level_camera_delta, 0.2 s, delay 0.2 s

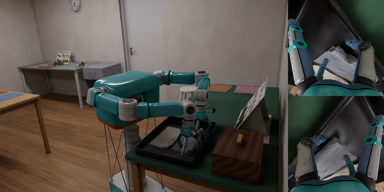R 185 598 995, 0 100 -1, -86 1 51, 67, tips 0 -41 123, 95 0 110, 0 40 123, -94 0 110. L 290 599 1186, -1 100 0, 86 1 -50, 68, tips 0 41 124, 94 0 110, 0 -40 123, -94 0 111. Base. Camera 635, -2 29 96, 100 8 0

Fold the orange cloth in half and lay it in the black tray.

R505486497500500500503t500499500i502500498m500503500r498500498 L505488498500500500502t500500500i502500498m500497500r497500498 B500500500
